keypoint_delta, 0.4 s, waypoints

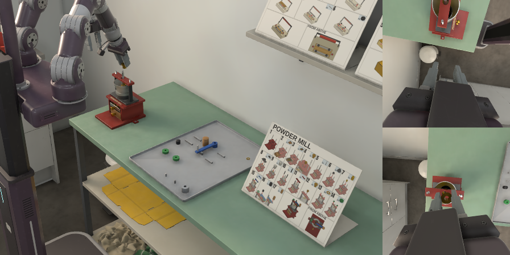R -302 1154 2452, 21 93 29, 81 -1 -58, 26. L -453 1133 2577, 14 98 -17, -77 0 -63, 40. Base. Camera 2276, 0 52 85, 100 0 0

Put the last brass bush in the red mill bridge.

R492502508508500495492501507 L500500499499500502499500502 B500500500
